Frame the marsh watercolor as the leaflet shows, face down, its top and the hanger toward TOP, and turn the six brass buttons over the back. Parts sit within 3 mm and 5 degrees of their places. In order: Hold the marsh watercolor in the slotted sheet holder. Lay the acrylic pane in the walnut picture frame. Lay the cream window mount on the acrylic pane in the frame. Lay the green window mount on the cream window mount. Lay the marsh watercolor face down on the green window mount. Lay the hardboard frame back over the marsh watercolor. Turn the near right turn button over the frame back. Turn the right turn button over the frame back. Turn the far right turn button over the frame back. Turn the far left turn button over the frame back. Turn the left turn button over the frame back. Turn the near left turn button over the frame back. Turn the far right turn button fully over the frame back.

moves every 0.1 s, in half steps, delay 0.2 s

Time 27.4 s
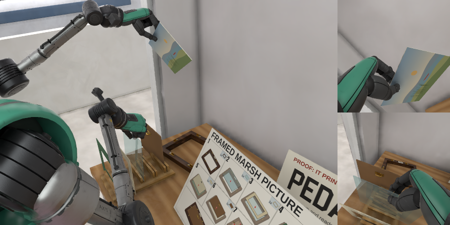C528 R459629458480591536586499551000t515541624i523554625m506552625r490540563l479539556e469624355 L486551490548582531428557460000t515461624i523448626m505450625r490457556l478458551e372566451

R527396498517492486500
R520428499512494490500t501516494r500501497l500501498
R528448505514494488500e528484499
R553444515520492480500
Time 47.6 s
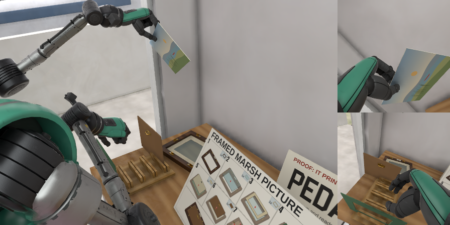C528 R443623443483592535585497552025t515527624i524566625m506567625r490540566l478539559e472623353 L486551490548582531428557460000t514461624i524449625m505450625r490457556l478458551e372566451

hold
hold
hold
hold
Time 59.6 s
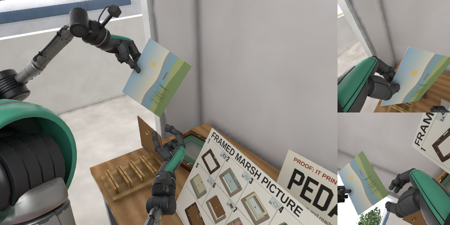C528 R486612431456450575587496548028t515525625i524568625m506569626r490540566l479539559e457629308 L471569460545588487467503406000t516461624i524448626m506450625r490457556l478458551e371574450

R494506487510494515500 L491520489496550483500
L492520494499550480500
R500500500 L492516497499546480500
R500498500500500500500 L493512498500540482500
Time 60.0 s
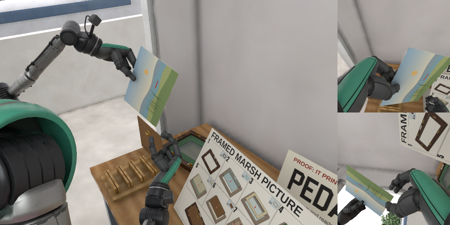C528 R484612425462434565583506555028t515525625i524568625m506569626r490540566l479539559e453629304 L468574456547582467437504422000t515461624i524448626m506450625r490457556l478458551e361584450

L494508500501530486500
L497506500501520492500
hold
hold
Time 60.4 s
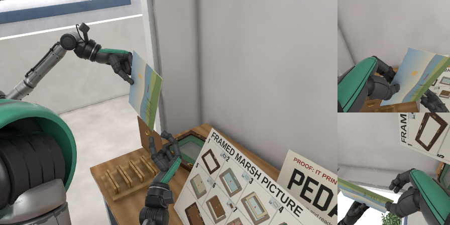C528 R484612425462434565583506555028t515525625i524568625m506569626r490540566l479539559e453629304 L467576456545577456421512439000t515461624i524448626m506450625r490457556l478458551e356590448

hold
R498490501
R500478503
R501456504502500499500
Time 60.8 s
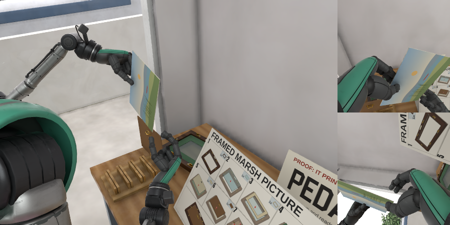C528 R485612425462434565583506555028t515525625i524568625m506569626r490540566l479539559e453629304 L467576456545577454419513443000t515461624i524448626m506450625r490457556l478458551e356591448

R502440506504500499500
R501428510504500499500
R497428515503500497500t500505500i500497500m500497500
R491440521t500507500i500495500m500495500
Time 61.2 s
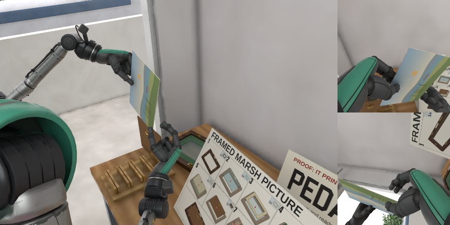C528 R485604426461434564583505556028t515525625i524568625m506569626r490540566l479539559e454629304 L467576456545577454419513443000t515461624i524448626m506450625r490457556l478458551e356591448

R487458525t500507500i500495500m500495500
R487474522t500506500i500494500m500494500
R490484513t500505500i500494500m500494500
Rt500505500i500494500m500494500
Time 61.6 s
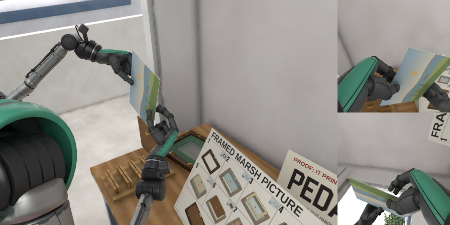C528 R483592429460433563583503556018t515531625i524564626m506564626r490540566l479539559e455629307 L467576456545577454419513443000t515461624i524448626m506450625r490457556l478458551e356591448

R498498501t500506500i500494500m500494500
Rt500506500i500494500m500494500
Rt500506500i500494500m500494500
Rt500504499i499498499m500499499
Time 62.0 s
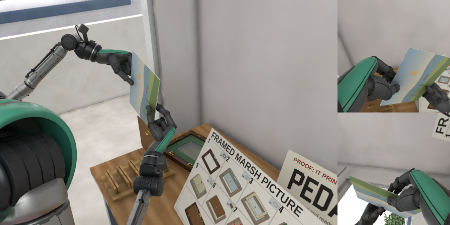C528 R482590431460433563583503556003t515538625i524556626m506556626r490540566l479539559e455630309 L467576456545577454419513443000t515461624i524448626m506450625r490457556l478458551e356591448

Rt501510496i498496498m500497497r500500499l500500499
Rt501516493i498494497m500494496r500500497l500500497
Rt502518493i498492497m500492496 Lt500492497i499504498m500503498
Ri498491496m499492496r500500497l501500497 L499498498t500499500i500501500m500501500
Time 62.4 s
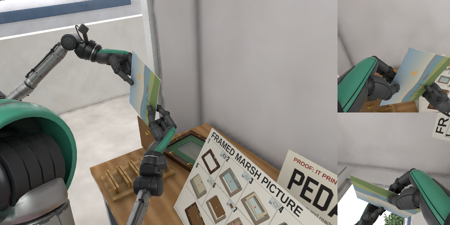C528 R482590431460433563583503556000t515540625i524554626m506554625r490540566l479539559e455630309 L467576456545577454419513443000t515461624i524448626m506450625r490457556l478458551e356591448

R500498500r500500497l501501498 L499496498t500501500i500499500m500499500
R500496500l501501498 Lt500502500i500498500m500498500
R502500496r500500497l500500498 L500496503t500502500i500497500m500498500
R505510490 L495498507t500502500i500497500m500497500
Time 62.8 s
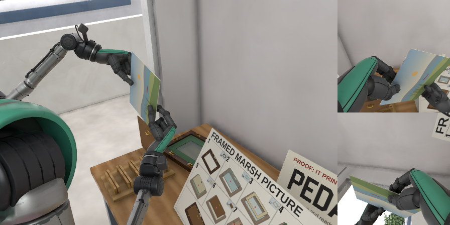C528 R482590431460433563583503556000t515542624i523554625m506554625r491540561l479540555e455630309 L467576455545577454419513443000t515463624i525447626m506449625r490457556l478458551e356591448

R513522497495502494500r500501497l500500498 L490496519t500508500i500490500m500489500r500501504l500501501
R525534510487508482500 L486496536503500500500t500510500i500488500m500487500l501502505
R533538532477514470500 L499510551505502503500t500507500i499490500r500502507l500501504
R535540557466520460500r499501499l500501499 L525536557511502509500m500495500l500501503
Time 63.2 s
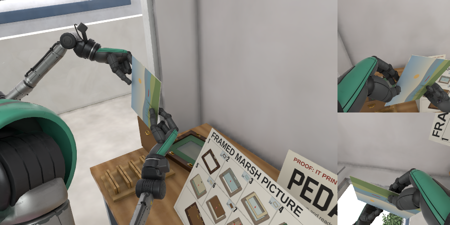C528 R484593431459436565584502555000t515542624i523554625m506554625r491540558l479540553e456630308 L465576458545577454419513443013t515468624i525440626m506441625r490458558l478459552e356591448

R537536574460522453500 L551566556515504514500r500499503l500500502
R536534579457524450500 L562588555518504518500r500500502
R535532578456524448500r500501499l500501499 L551602554524502522500r500500502l501500502
R532530578454522450500 L533608554526502525500r500501502
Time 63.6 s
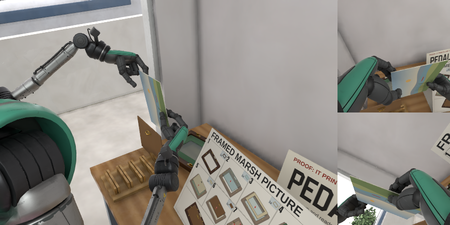C528 R491602443455466582589489544000t515542624i523554625m506554625r490541557l479541552e463629313 L471584469538583459417511446025t515474624i524433626m506434625r490459563l478460556e361588449

R531528576453522448500 L507610554528502526500l500500502
R528528576453522448500e554478559 L485610550528502529500r500501502
R528528576453522448500e556472563 L473604542525502526500
R530526575453522448500 L470592533520500520500i500502499
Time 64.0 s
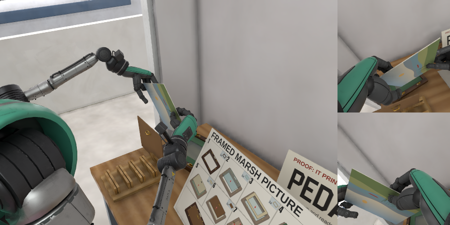C528 R497609457462503593588472537000t515542624i523554625m506554625r490542556l478542551e473627324 L476604480524593471415506448026t515474624i524432626m506432625r490460565l479460558e370585447

R531526571453520448500t503516494m500489494r500501500 L477570522515500514500i500503499l501501501
R532524568451520449500i499493498m499486493 L488546510
R533526566450520448500t506515494m499484492 L496526501i500503499r500499500
R530532566451520449500
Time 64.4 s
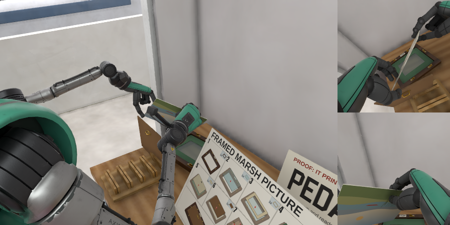C528 R504617472484543589580453537000t512542624i523552625m506559627r490542556l478542551e483621337 L470622488510598484414500449026t515474624i524432625m506433625r490460567l478461559e370588446

R524542559457518455500 Li500501500
R515558545466514466500t505517493i498493497m499492495 Li500499501
R508560528479508479500
R502548511491504489500e486500520
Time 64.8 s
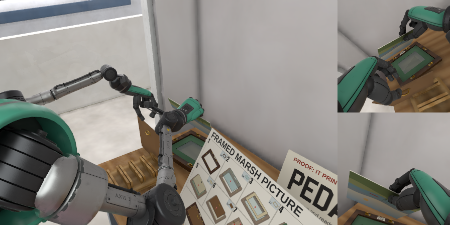C528 R512625485515570570567441545000t514541624i524553625m507553625r490543556l478542551e486614355 L470626488509598485414500450025t515474624i524434625m506433625r490460567l479461560e370589446

R498528501
R499512498500500500500
R499504498
hold
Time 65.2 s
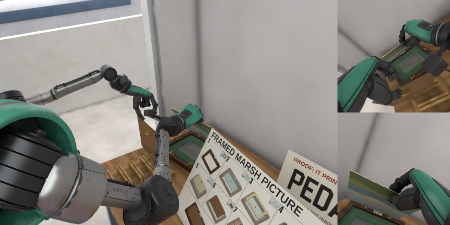C528 R514635488525574562562439549000t514542624i524553625m507554625r490543556l478542551e483613361 L470626488509598485414500450026t515474624i524433626m506433625r490460567l479461560e370589446

hold
L500510500
L500520500
L500538500
L500550500t500498500i500503500m500502500e503512495
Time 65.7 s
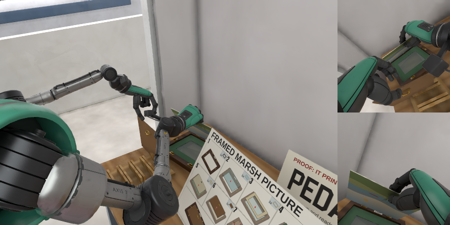C528 R514635488525575562562439549000t514542624i524553625m507554625r490543556l478542551e483613361 L470626488509598485414500450026t515474624i524433626m506433625r490460567l479461560e370589446

L502558499t500495500i500506500m500504500e503512492
L502550499500498500500i500506500m500504500
Rt506517494i498492497 L500538497t500496500i500506500m500504500
L500524497t500496500i500506500m500504500
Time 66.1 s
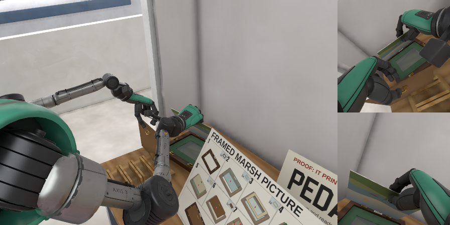C528 R514635488525575562562439549000t514542624i524553625m507554625r490543556l478542551e483613361 L470635488509598485414500450021t515472624i524436626m506435625r490460567l479461560e370592444

Lt500496500i500506500m500504500
L500502500t500496500i500506499m500504500
Lt500496500i500506499m500504500
Lt500495500i499501499m500505500
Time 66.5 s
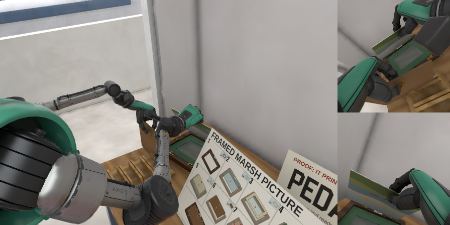C528 R514636488525575562562439549000t515542624i524554626m507554625r490543556l478542551e483613361 L470641488509598485414500449010t515466624i524443626m506440625r490460567l479461560e371593443

Lt500494500m500505500
Lt500499499m500505500
Lt501489496i499507498m500504497r500500498l500500499
L500502500t502479492i498511497m499508495r500500497l500500497
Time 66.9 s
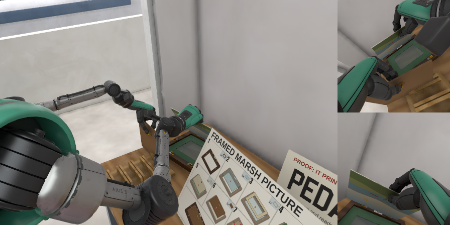C528 R513635488525574562562439549000t515542624i524554626m507554625r490543556l478542551e483613361 L470641488509598485414500449005t515465625i524444625m506445626r490460567l479461560e371593443

L500498500t503470487i497514495m499511493r500500497l501500497
L500488500r500500497
L500472500t503470487r500500497l501499497
L500456500500502500500r500500497
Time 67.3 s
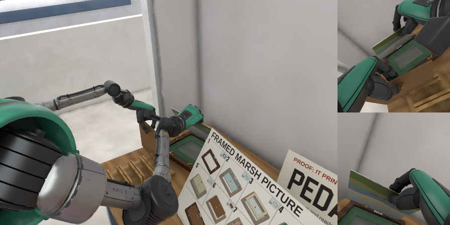C528 R514635488525575562562439549000t515542624i524554626m507554625r490543556l478542551e483613361 L470641488509598485414500449004t515465625i524447625m506446625r490460564l479461557e371593443

L502450499r500500497l500500498
L487454490r500500497l500500498
L461466476
L433478465498500501500r500499497l500499498
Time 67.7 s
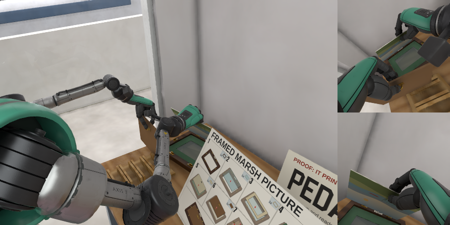C528 R514636488525575562562439549000t515542624i524554626m507554625r490543556l478542551e483613361 L470635488508598485414499449003t515465625i523447625m506446625r490460561l479460555e370591444

L420486458495502507500i497512495m499512494
L418486460487504516500
L423486466479506528500t505475489r499499499l500499499
L434484472474508538500
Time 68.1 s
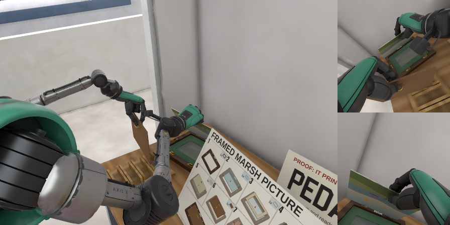C528 R514636488525575562562439549000t515542624i524554626m507554625r490543556l478542551e483613361 L459629482507599484414498450000t514461624i523448625m505446625r490459557l479460552e357594447

L443484480473510542500i498515493r500499499l500499499
Rt507517493i498491496m499491496 L453484485473510539500
L458484488474508538500
L467486492479508531500
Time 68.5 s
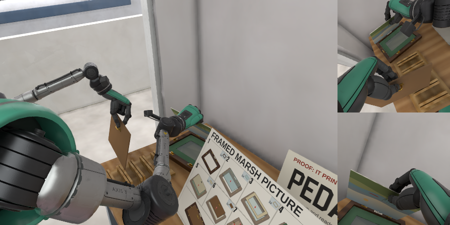C528 R514635488525575562562439549000t515542624i524554626m507554625r490543556l478542551e483613361 L444626475484594470415472456000t514461624i522447626m504447624r490458556l478459551e354590449

L478490493484506521500
L488496495492502512500
hold
hold
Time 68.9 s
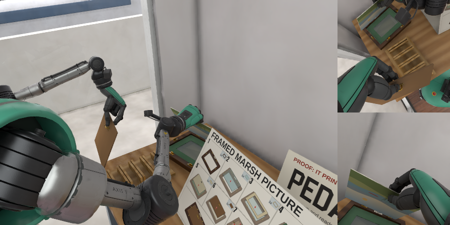C528 R514636488525575562562439549000t515542624i525554625m507554625r490543556l478542551e483613361 L437623473465584459421450465000t514461624i523448625m504447624r490458556l478458551e360585450

L500498500
hold
hold
R500500500497504497500
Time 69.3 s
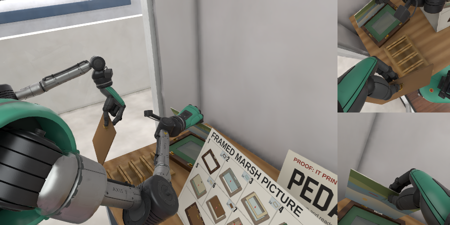C528 R514636488525575562562439549000t515542624i525554625m507554625r490543556l478542551e483613361 L436623473462582457422447466000t514461624i523448625m504447624r490458556l478458551e361585450

R498500501495506494500
R495502504491512489500
R495504504487516485500
R495506507486518483500
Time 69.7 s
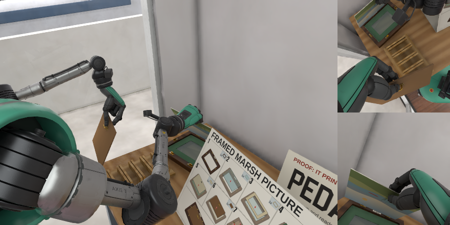C528 R514636488527575560562439548000t515542624i525554625m507554625r490543556l478542551e482613362 L436623473462582457422447466000t514461624i523448625m504447624r490458556l478458551e361585450

R495506507484518485500
R495504504487514488500
R496502501492510491500
R499502498496504495500
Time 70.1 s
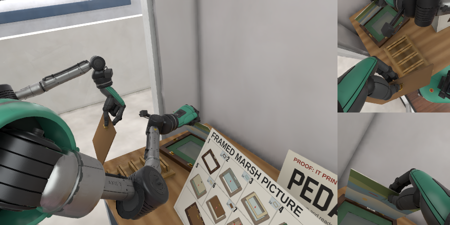C528 R513637489543577547561437547000t515542624i525554625m507554625r490543556l478542551e477612368 L436623473462582457422447466000t514461624i523448625m504447624r490458556l478458551e361585450

Lt504475489i497515493r499499500
R500498500
hold
hold
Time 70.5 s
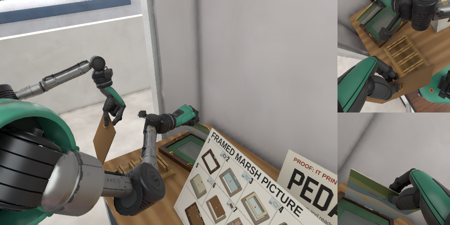C528 R513638489547577544561436547000t515542624i525554625m507554625r490543556l478542551e476611370 L436623473462582457422447466000t514461624i525449625m504447624r490458556l478458551e361585450

hold
R502506499502500499500
R504514499
R504520499 Li493514493
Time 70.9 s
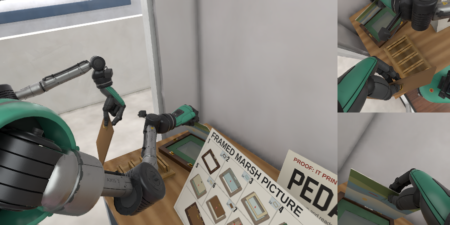C528 R513638489547577544561436547000t515542624i525554625m507554625r490543556l478542551e475611371 L436623473462582457422447466000t514462624i526450625m504447624r490457556l478458551e361585450

R503516500
R500512503
R498508504
R495502507 Lt506473488i492514492
